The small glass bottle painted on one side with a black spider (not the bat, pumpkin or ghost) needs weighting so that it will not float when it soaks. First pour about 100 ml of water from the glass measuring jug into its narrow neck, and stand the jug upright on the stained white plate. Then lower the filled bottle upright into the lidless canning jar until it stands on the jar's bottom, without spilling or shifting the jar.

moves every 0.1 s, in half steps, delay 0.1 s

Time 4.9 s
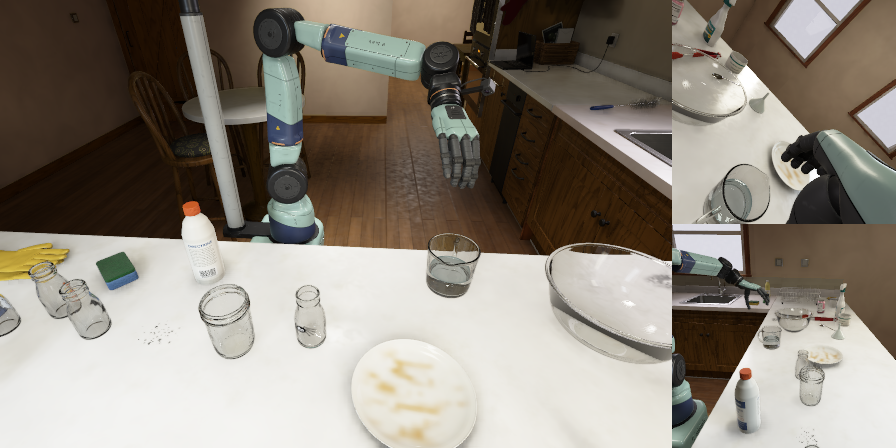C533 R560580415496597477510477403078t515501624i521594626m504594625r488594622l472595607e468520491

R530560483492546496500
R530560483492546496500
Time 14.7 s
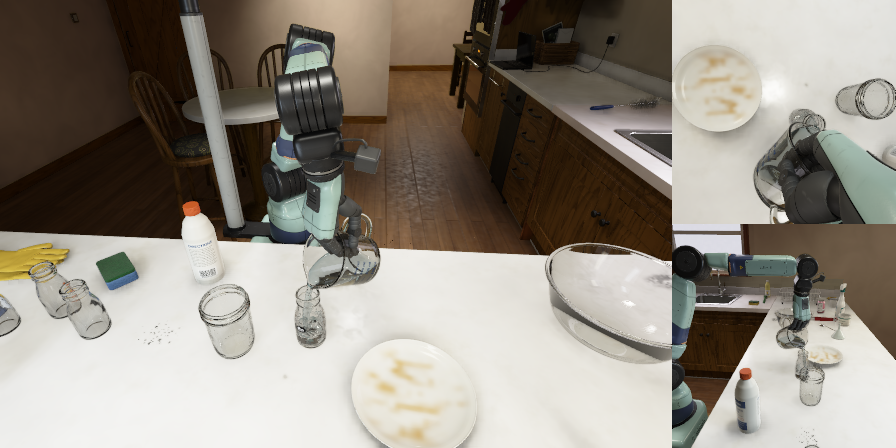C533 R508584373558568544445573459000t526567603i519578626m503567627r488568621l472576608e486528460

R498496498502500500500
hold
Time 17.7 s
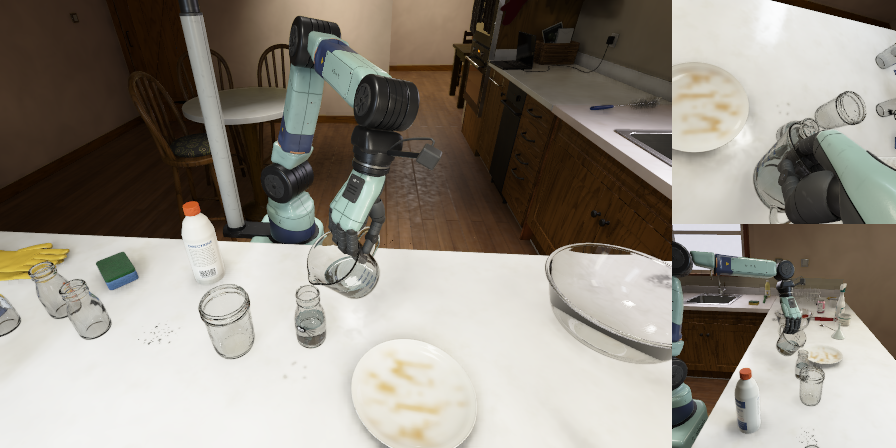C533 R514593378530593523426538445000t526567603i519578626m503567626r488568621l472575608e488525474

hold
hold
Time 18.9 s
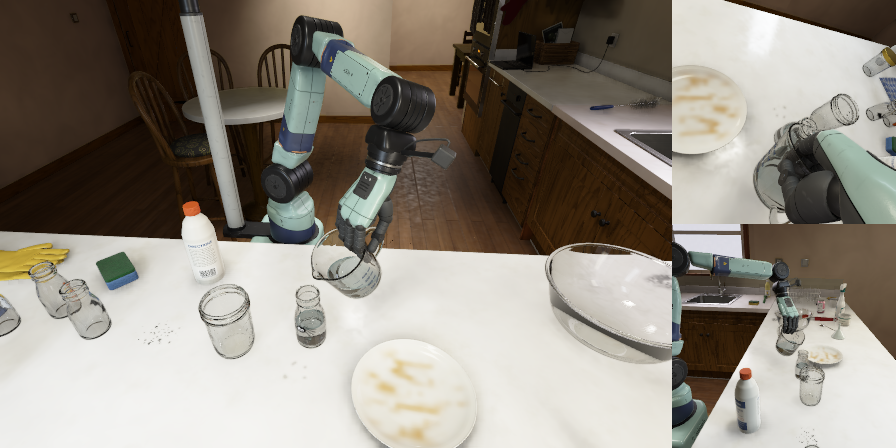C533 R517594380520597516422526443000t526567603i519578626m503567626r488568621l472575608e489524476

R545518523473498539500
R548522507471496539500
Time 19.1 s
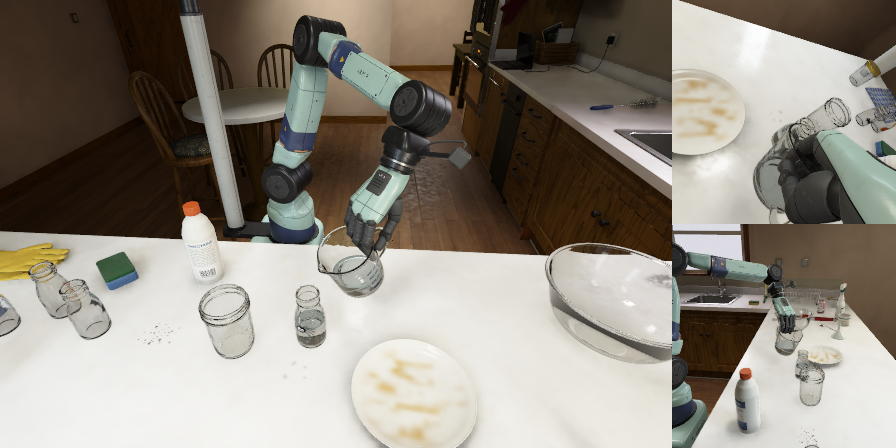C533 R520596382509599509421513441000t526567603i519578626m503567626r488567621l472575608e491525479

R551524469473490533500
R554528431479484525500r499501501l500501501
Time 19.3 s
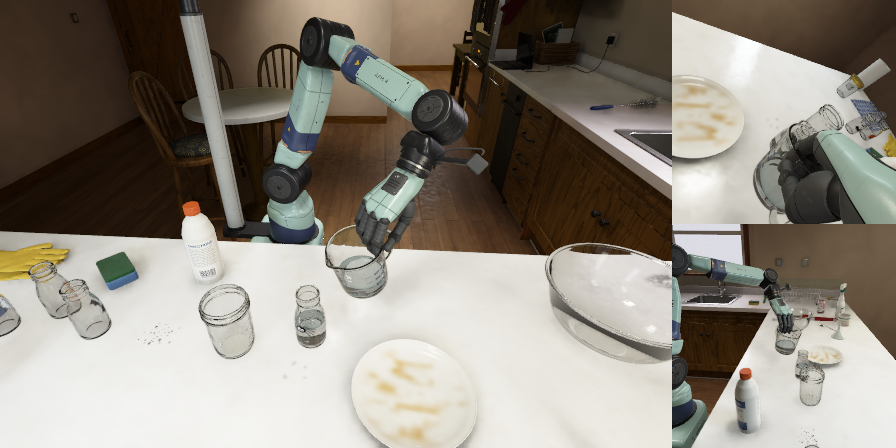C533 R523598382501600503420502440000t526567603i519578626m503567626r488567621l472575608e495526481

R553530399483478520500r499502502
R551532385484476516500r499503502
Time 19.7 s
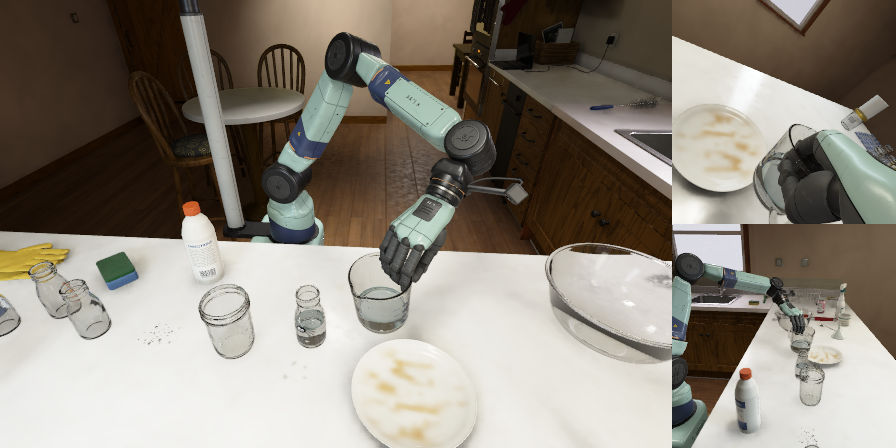C533 R533604365487599489430484431000t526567603i519578626m503566626r487569623l472576609e509534474

R547532387486478514500
R541534399486480512500
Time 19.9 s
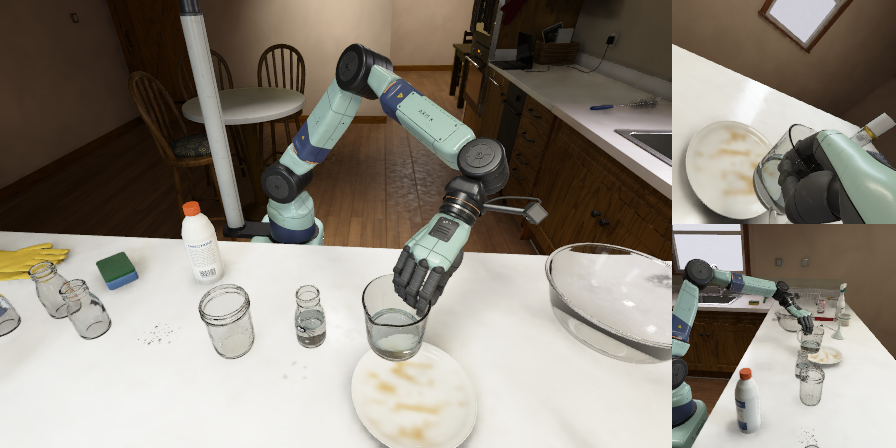C533 R537607354484597484436478427000t526567603i519578626m503566626r487568622l472576609e516539468

R528542429490486508500
R517548460492490506500
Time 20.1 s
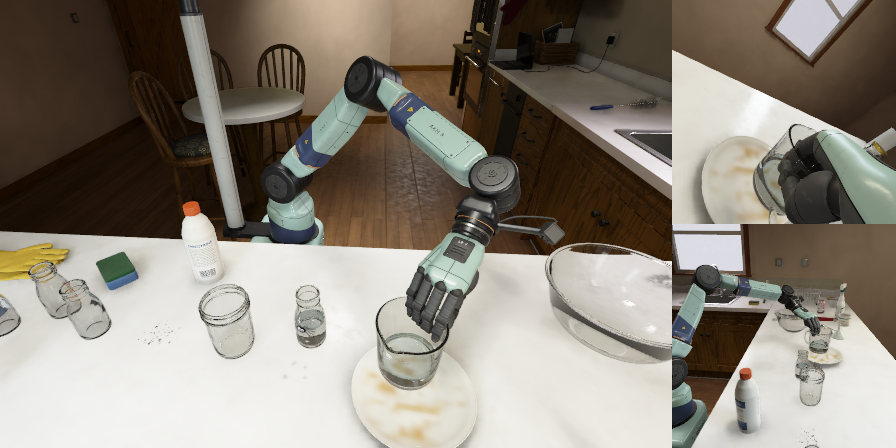C533 R540610345482596480441473424000t526567603i519578626m503566626r487568622l472576609e520545463

R506544484496496504500
R500534496
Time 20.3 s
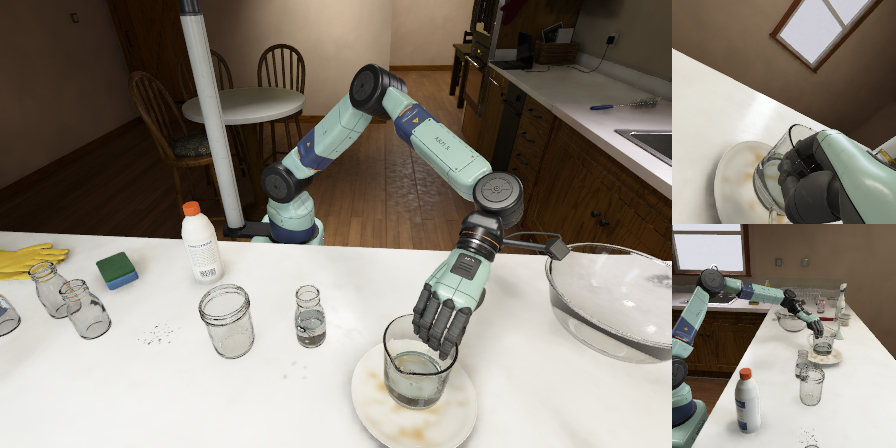C533 R542615342481596478443471423000t526567603i519578626m503566626r487568622l472576609e523548460

R500524500
R500516500
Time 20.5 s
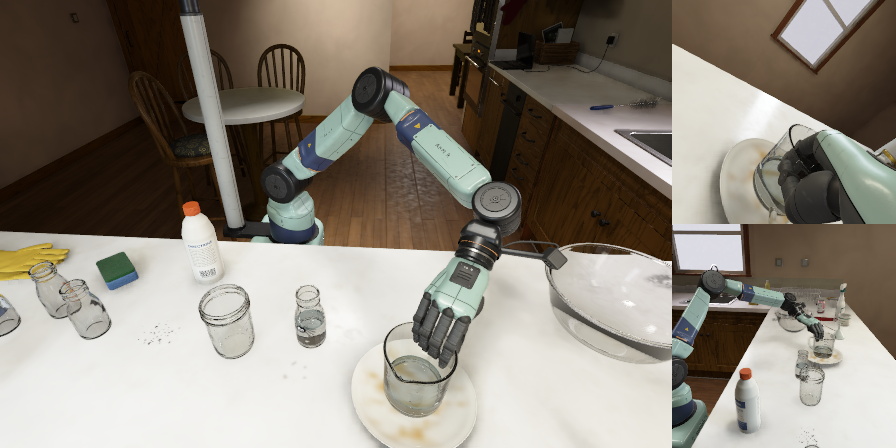C533 R542618342481596478443471423000t526566603i519578626m503566626r487568622l472576609e524550459

R498508500
hold
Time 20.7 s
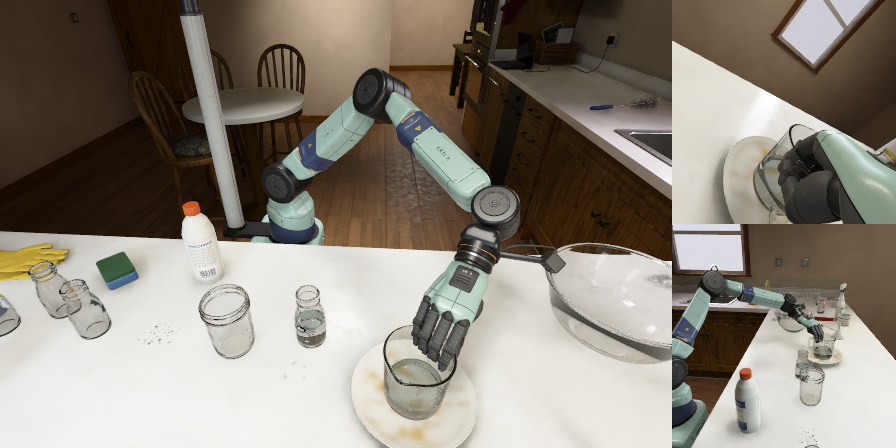C533 R542620342481596478443471423000t526567603i519578626m503566626r487568622l472576609e525550459

hold
hold
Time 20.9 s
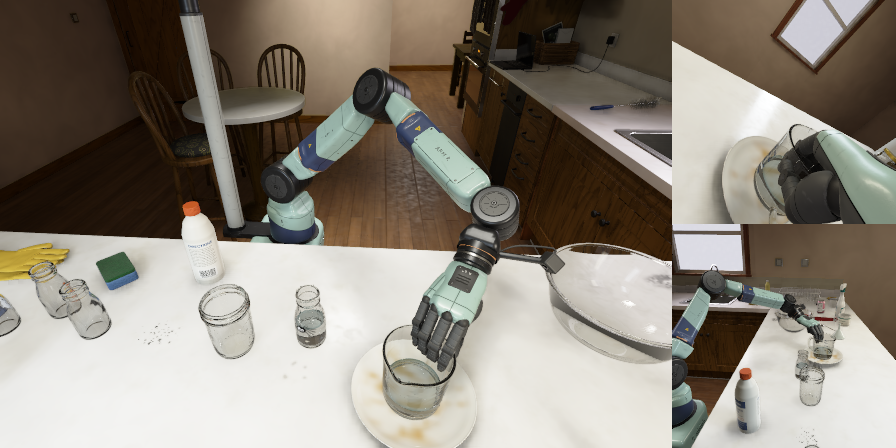C533 R541620342481596478443471423000t526567603i519578626m503566626r487568622l472576609e525551459

hold
Rt494483508i499514499m500509500r501511500l503501501
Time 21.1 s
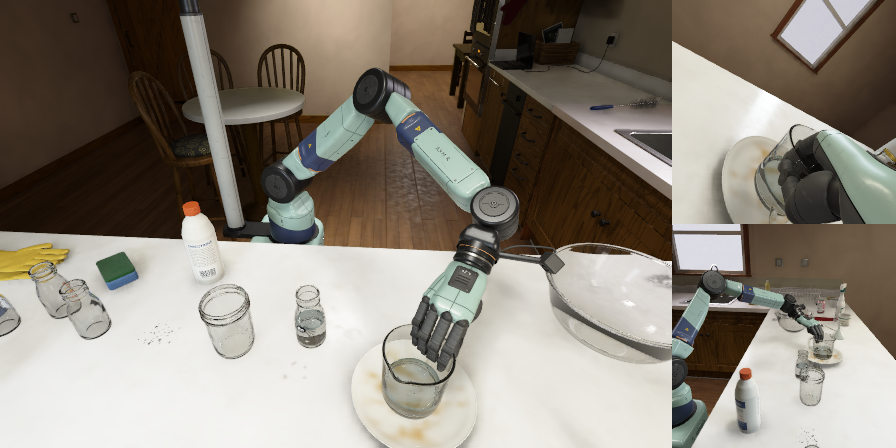C533 R541620342481596478443471423000t526567603i519578626m503566626r487568622l472576609e525551459

Ri499515499m500511501r501513501l503513498
Rt493477512i500515499m501511501r501513501
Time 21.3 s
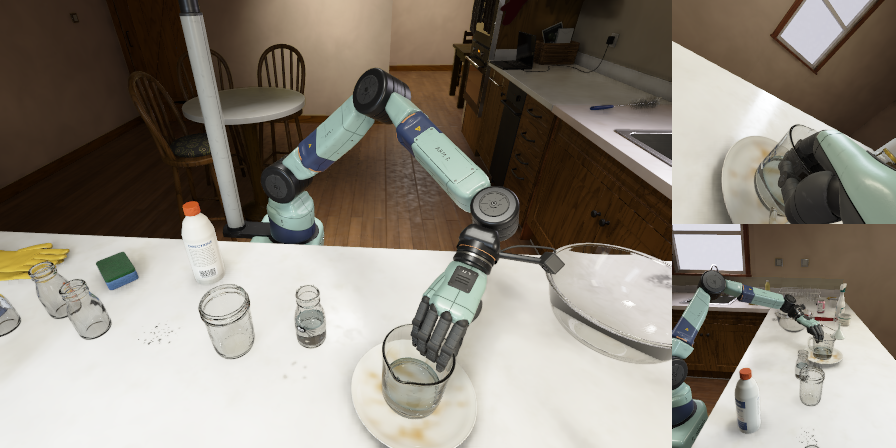C533 R541620342480595478443470423000t524561606i519584626m503569626r487574622l474578610e525551459

R500504500500500498500t493475510i502509499m501511500r500513500l500513497
Rt493473508i502501500m501510499r500510499l499508498
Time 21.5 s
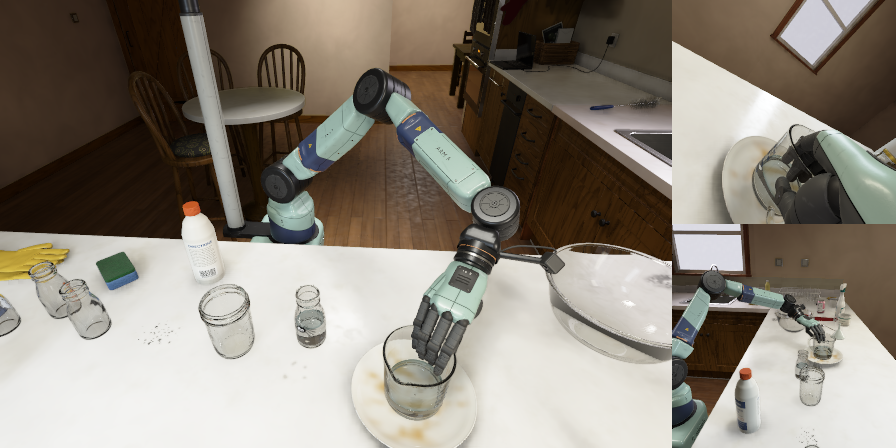C533 R542620342480595478444470423023t520547613i518594625m504577627r488583623l475588608e525551459

R500504500t494479506i502497500m500510499l499506498
Rt496485504i501495500m500509499l499505498
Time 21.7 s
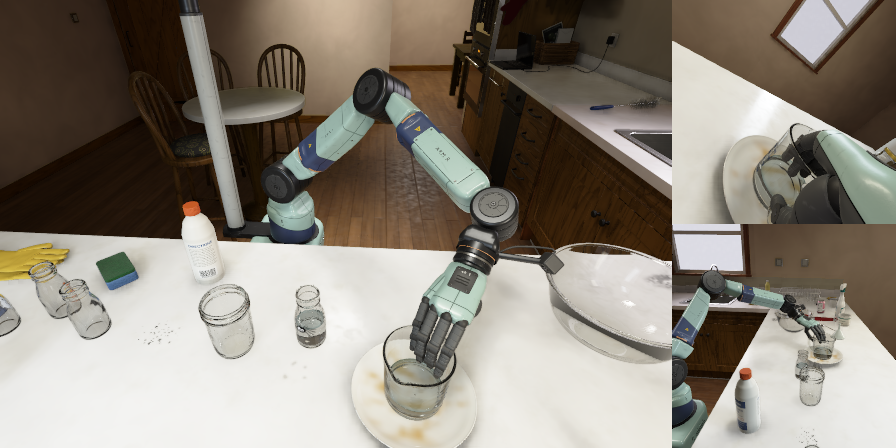C533 R541620342481596478443471423040t516534618i520595625m504582626r488589622l474593607e525551459

Rt497488504i501497501
Rt497488503l500502500
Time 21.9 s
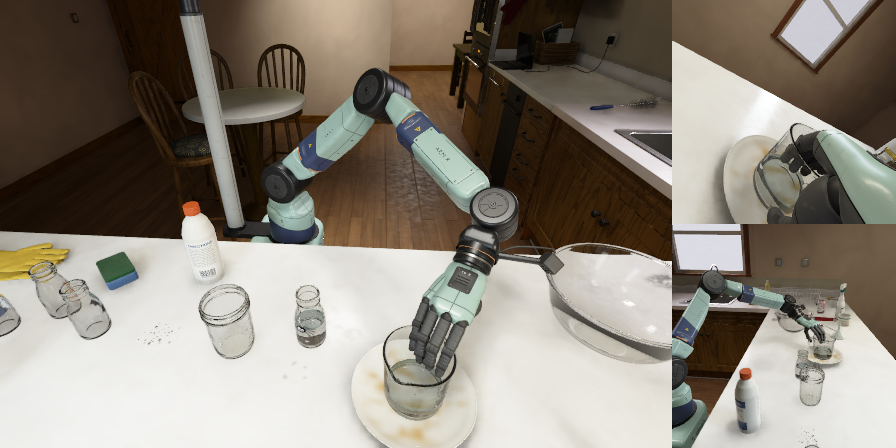C533 R542620342481596478443471423055t513521621i521591625m504589625r488591622l473596605e525551459

Rt498489502l500501500
Ri500498500l500502500
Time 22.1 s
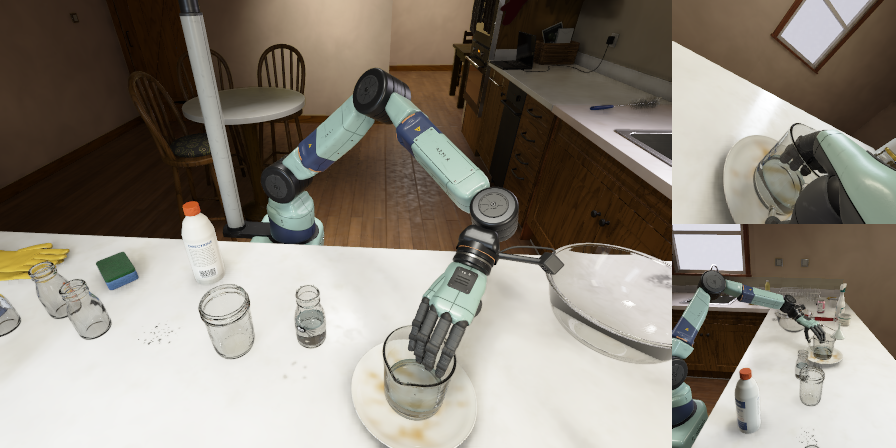C533 R542620342481596478443471423064t511513623i521592626m504591625r488591622l473598605e525551459

Rl499504498
Ri500497499l499504498
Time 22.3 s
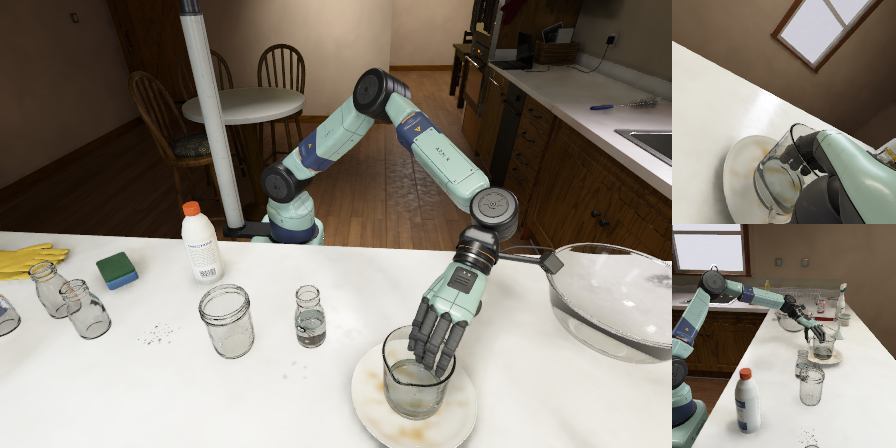C533 R541620342481596478443471423067t510508624i521591626m504591625r488591622l473600605e525551459

Ri500498499l499504498
R502498500i500500499
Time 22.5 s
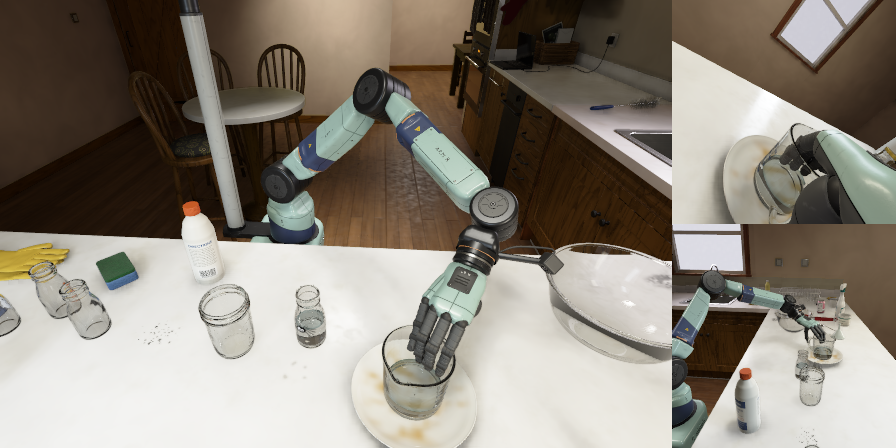C533 R541620342481596478443471423067t510508624i521589625m504591625r488591622l473600605e525551459

R500490500i500502500
R500476500i501502501e488490498
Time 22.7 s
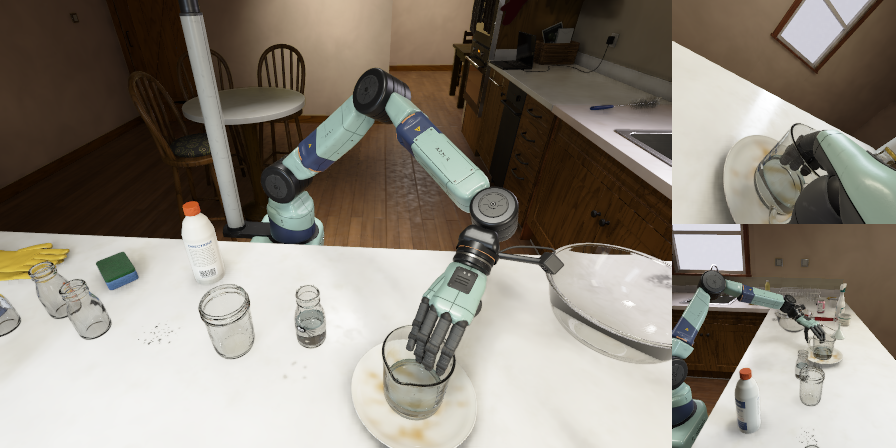C533 R542620342481596478443471423067t510508624i521589624m504591625r488591622l472604603e525551459

R500450500i501500501
R500428500i501501501
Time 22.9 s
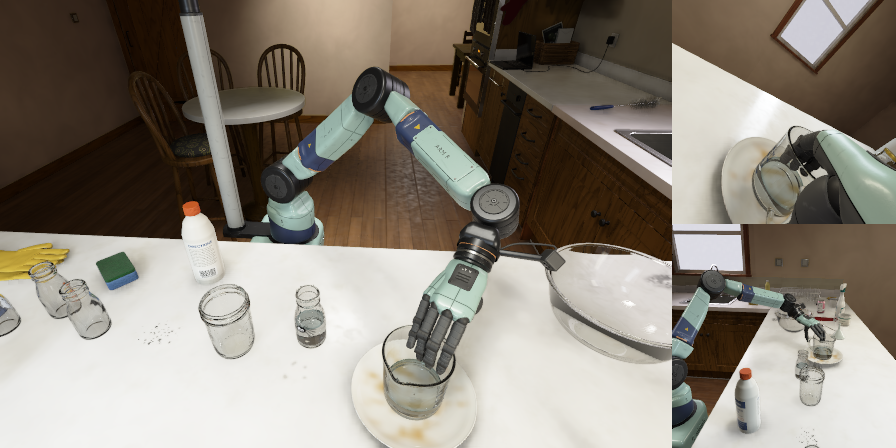C533 R542618342481596478443471423068t510508624i521591625m504591625r488591622l472604602e525550459

R498408500
R494398502i499500500
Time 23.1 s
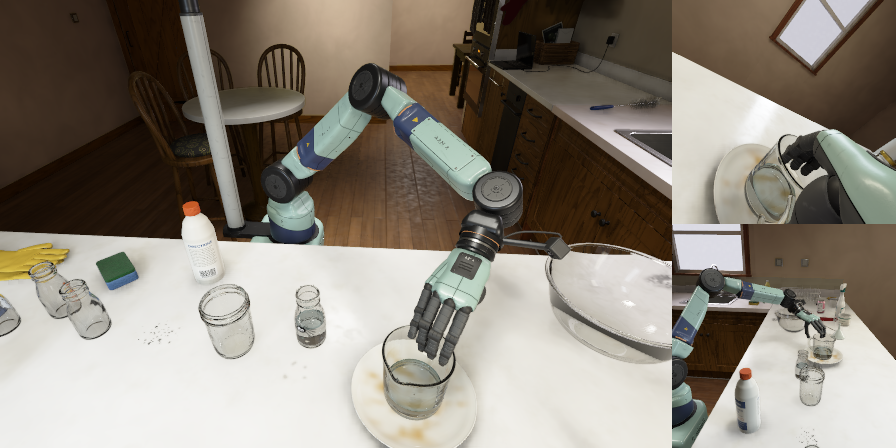C533 R542611342481596477443471423068t510508624i522591626m504591625r488591622l472604602e523548460

R478394507502500498500
R456398515506500496500
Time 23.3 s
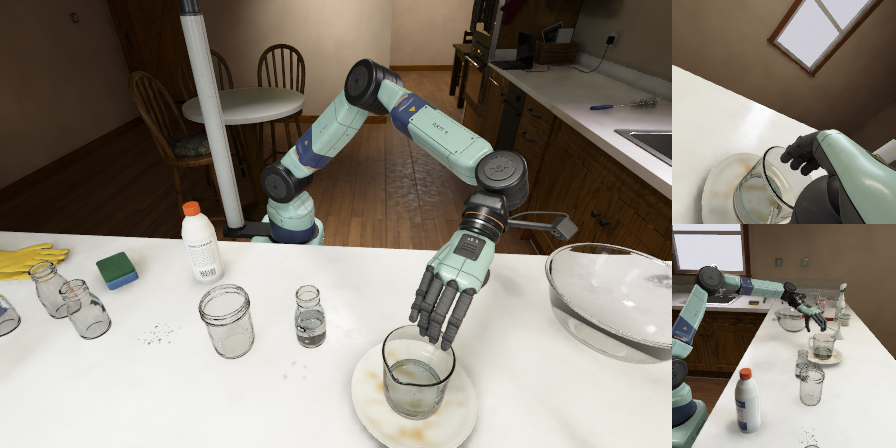C533 R541602342481596478443471423068t510508624i521591626m504591625r488591622l472604602e520546460

R429412526510500494500
R407430534512500492500
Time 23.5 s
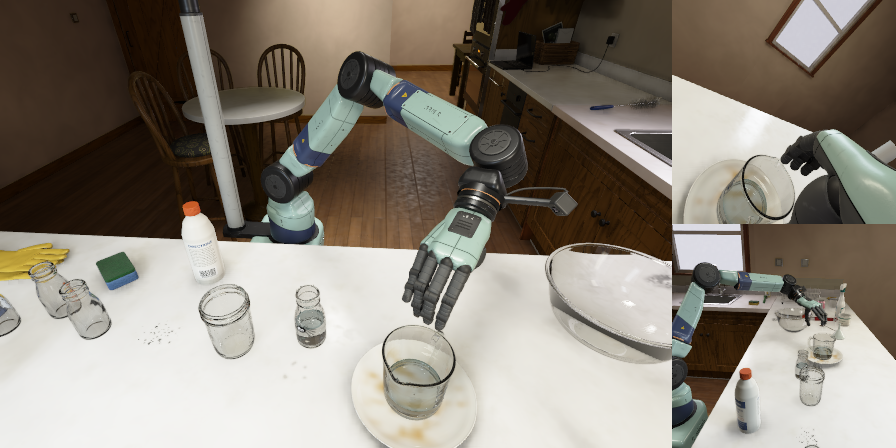C533 R537593344483596479443473422068t510508624i521590626m504591625r488591622l472604602e517542462

R389456541514500490500
R381476543514502490500
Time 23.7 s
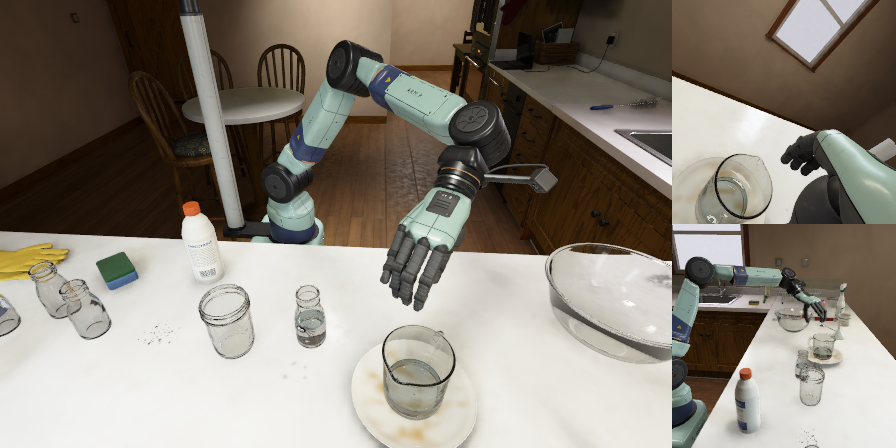C533 R529588347485597483442477422068t510508624i521590626m504591625r488591622l472604602e510537464

R377492545514502490500
R377500545514502490500
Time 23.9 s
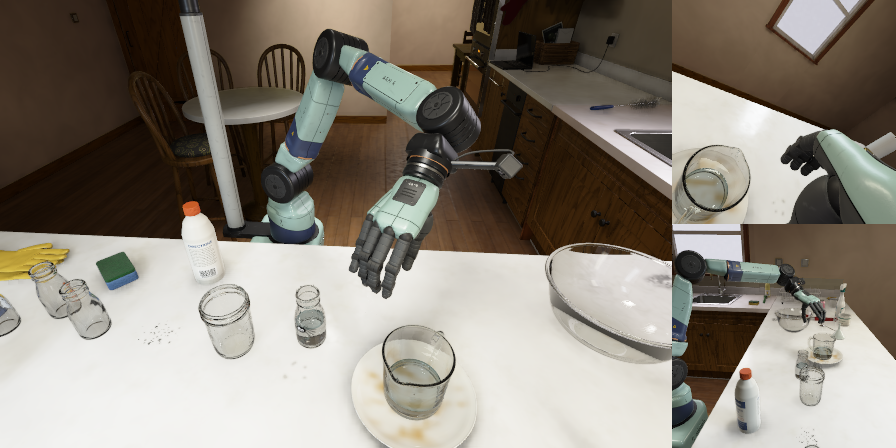C533 R521586350488598486441481421068t510508624i521590626m504591625r488591622l472604602e502531468

R377508545516500488500
R379516543516500488500
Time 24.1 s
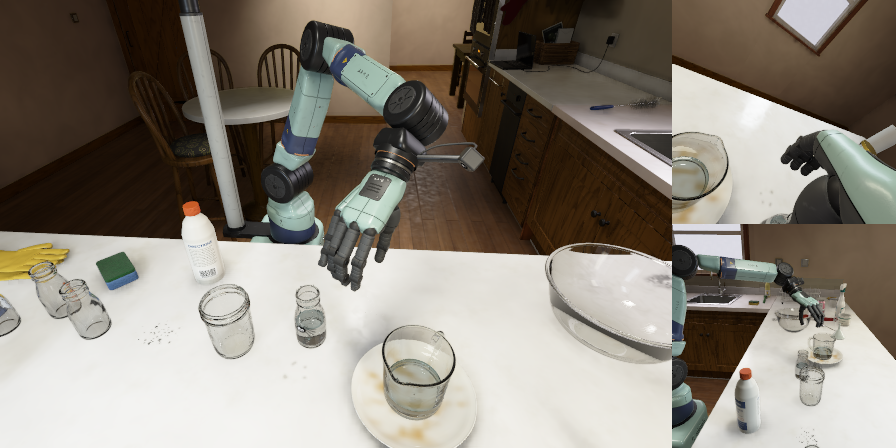C533 R511586354491599490441486421068t510508624i521590626m504591625r488591622l472604602e495527472

R391524541514500490500
R409528534510502492500
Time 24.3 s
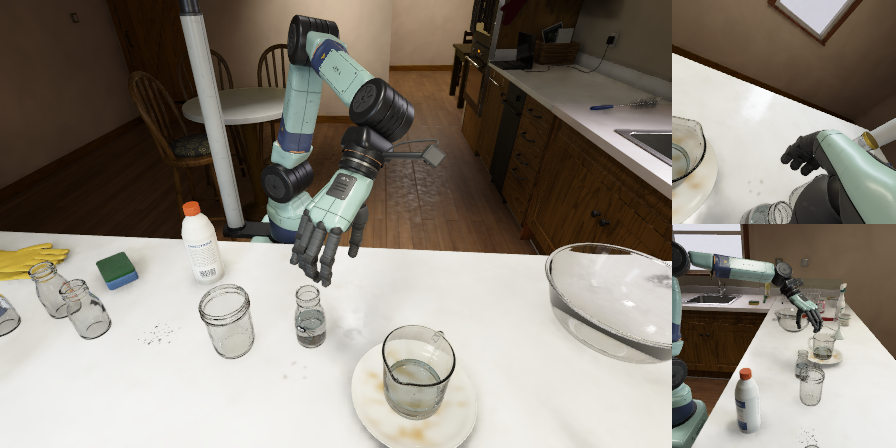C533 R498588359496600495440494420068t510508624i521590626m504591625r488591622l472604602e487524475

R435526526508502494500
R456518515
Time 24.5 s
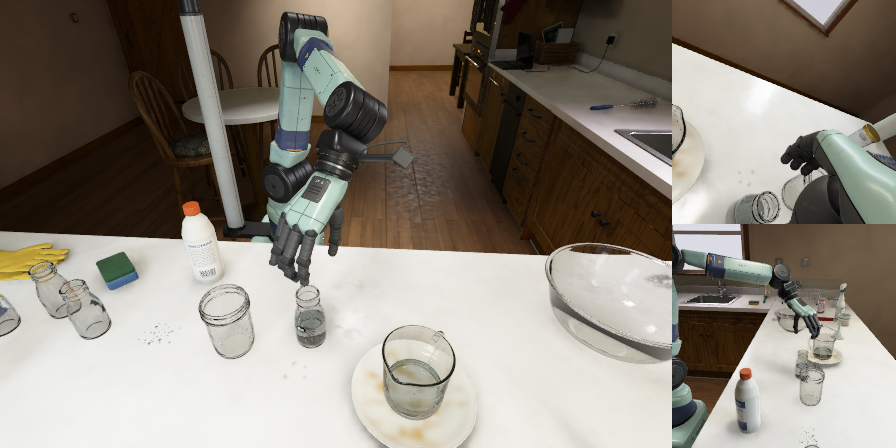C533 R490590363499600498440498420068t510508624i521590626m504591625r488591622l472604602e481522478

R478510509504500498500
hold
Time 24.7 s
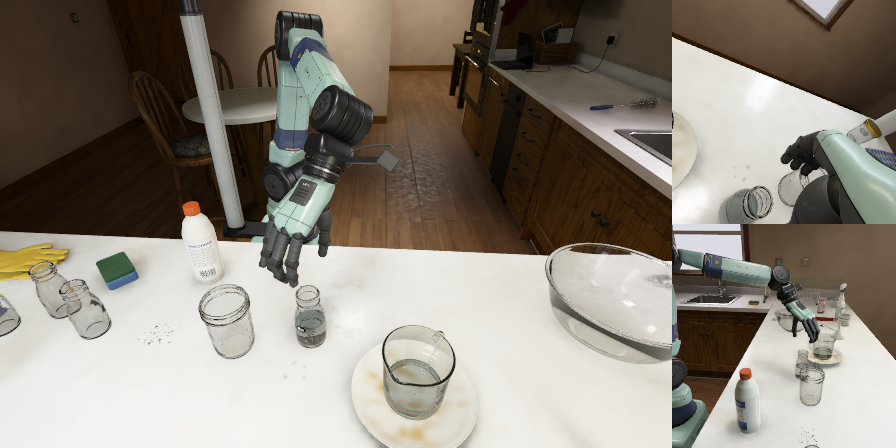C533 R487592364500600499439499420068t510508624i521590626m504591625r488591622l472604602e479522479

R498502500
hold
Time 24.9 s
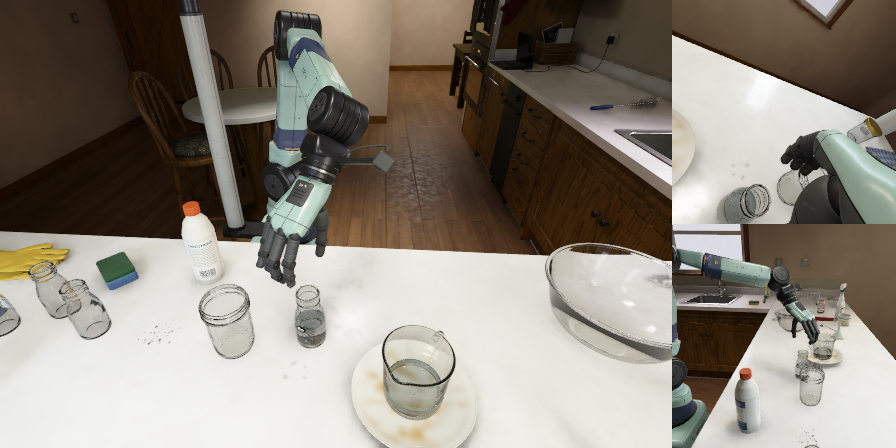C533 R486592364500600500439500420068t510508624i521590626m504591625r488591622l472604602e478521480

hold
Rt500499500i501501500
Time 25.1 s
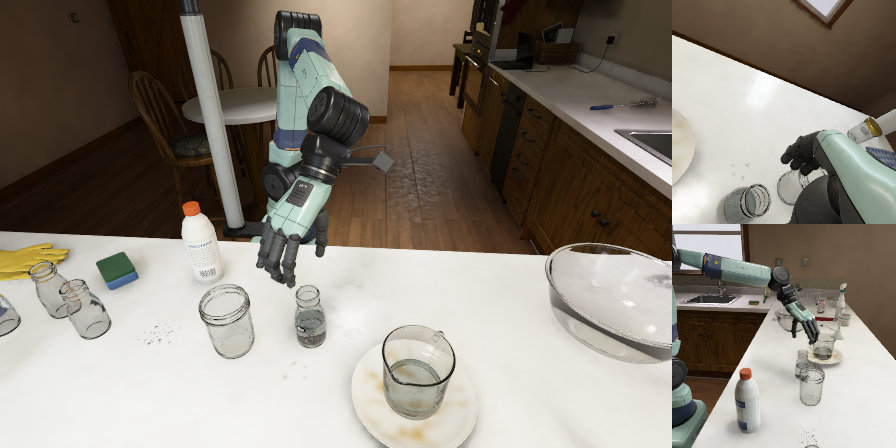C533 R486592364500600500439500420068t510508624i521590626m504591625r488591622l472604602e478522480

Rt501495500i501505500m500502500r500493499l500499501
Rt503488501i502510500m501507501r500475492l502480507
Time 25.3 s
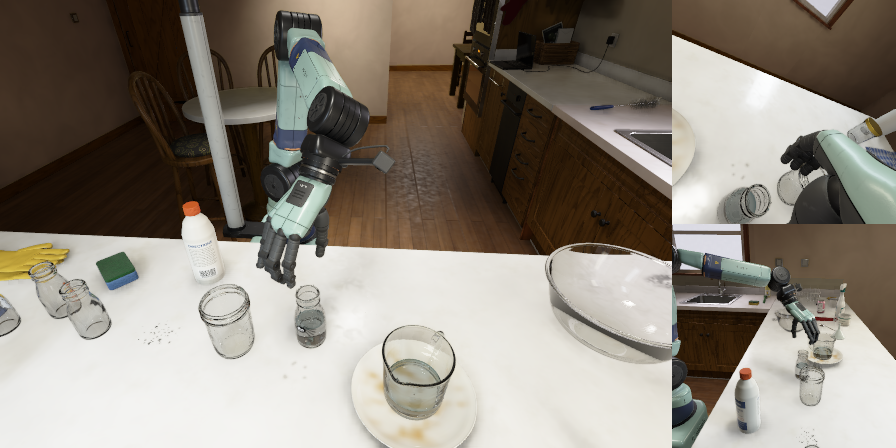C533 R486592364500600500439500420069t510507624i521591626m504591625r488591622l472604602e478522479

Rt504484500i502510500m502512501r501455470l506448498
Rt504486499i502509499m502512500r502459451l507438471
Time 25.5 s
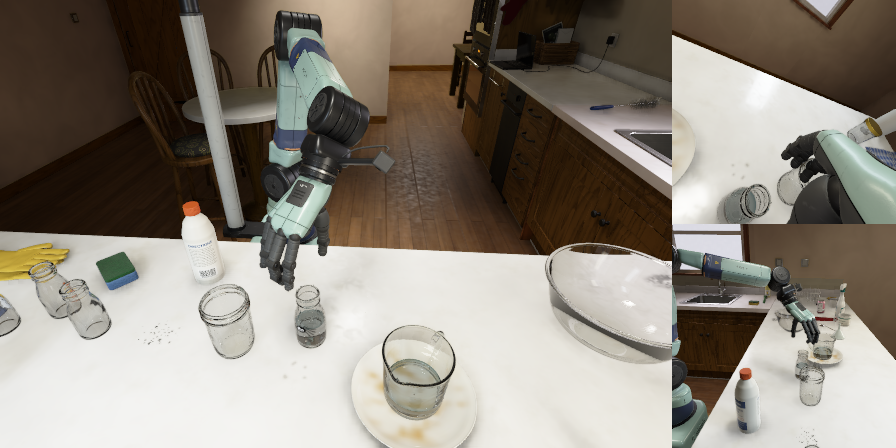C533 R486592364500600500439500420084t512499625i522599626m504596626r488572616l473590608e478522479

Rr501480459l504461452
Ri500503499r501495480l502488465
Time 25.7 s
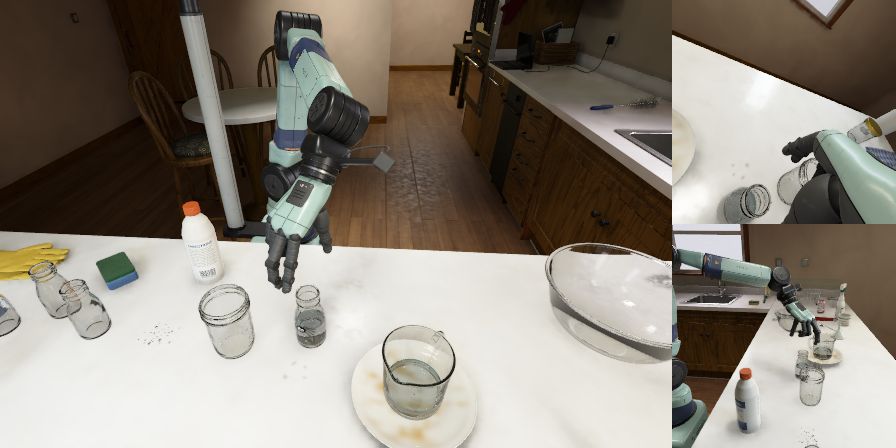C533 R486592364500600500439500420096t515490624i523604625m506604626r489541580l478541588e478522479

Rr501500496l500502485
Rm500501500r501500498l500501495
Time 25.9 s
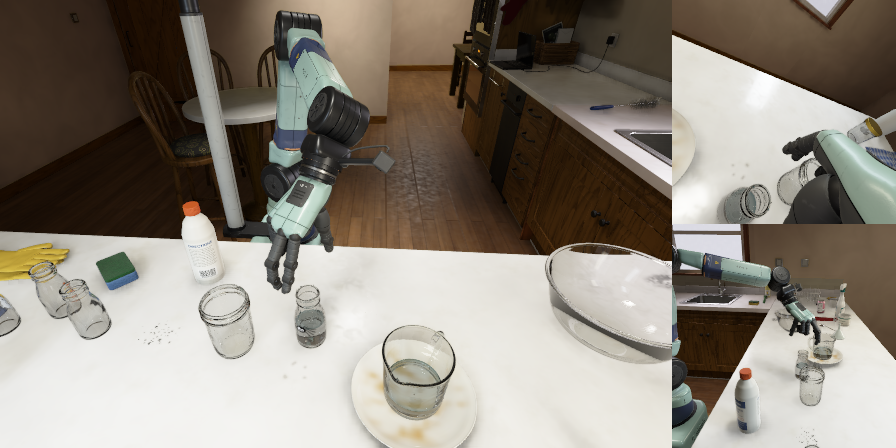C533 R486592364500600500439500420096t515488623i523605625m506606626r490540570l479538564e478522479

Rr500500498l500501497
R498504500t500516501i500488501m500489500r500500496l500500498
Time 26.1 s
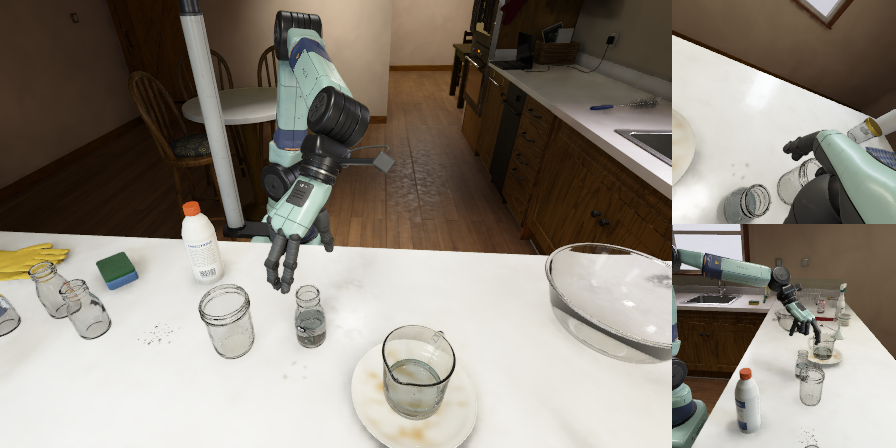C533 R486592364500600500439500420096t515488623i523606624m506606626r490540570l478539562e478522479

R498514500
R498528500t500513500i500488500m500489499
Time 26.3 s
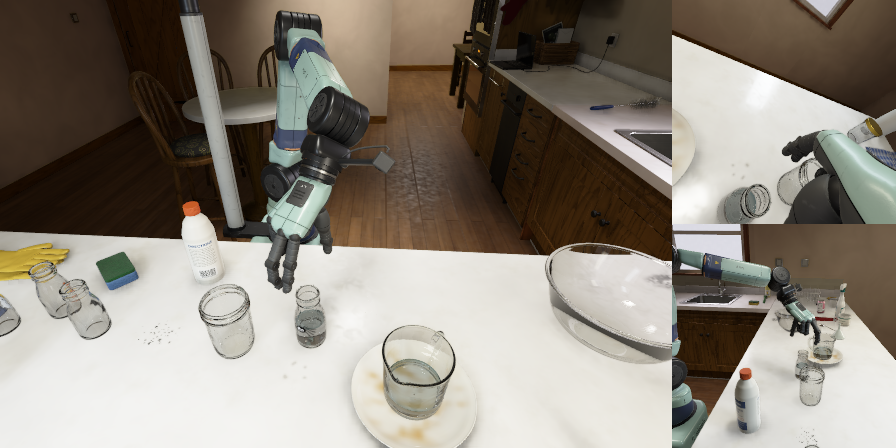C533 R486592364500600500439500420096t515492624i523602625m506603626r490540568l478539560e478522479

R498544498i501489500m500489500
R498552498t500506500i500498500m500498500
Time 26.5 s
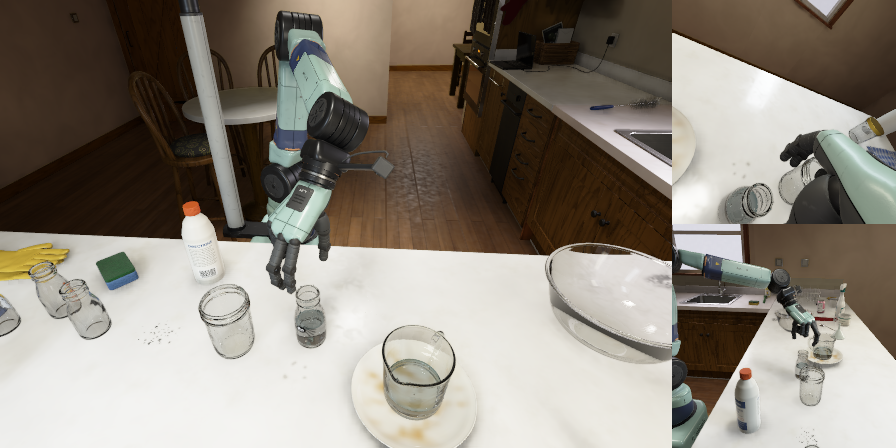C533 R486595364500600500440500420073t515504624i523591625m506593625r490540566l478539560e479522479

R498552500t500518499i500493500m500493500r500500498l501500498
R500544500t500505500i500498500m500498500r499500500l501500500
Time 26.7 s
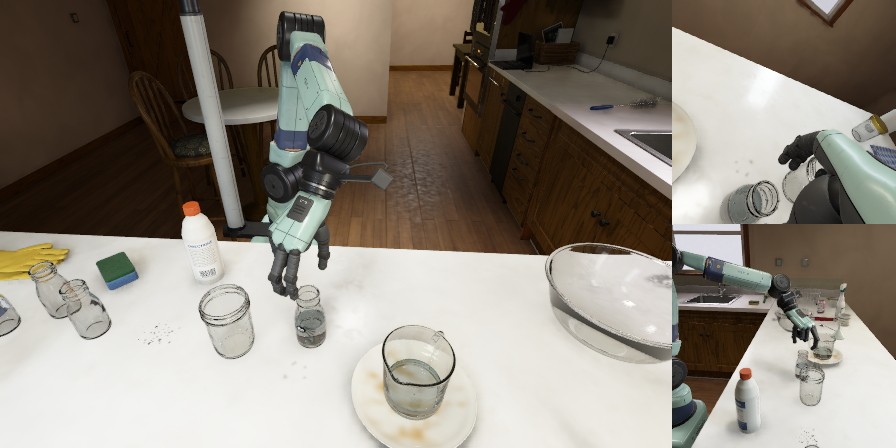C533 R486600364500600500439500420066t515508624i524588626m506590625r490540566l478539560e480522478

R500536500t501513499i500491500m500491499r500500498l500500499
R500530500t500493501i500499500m500498500r500500501l500500501
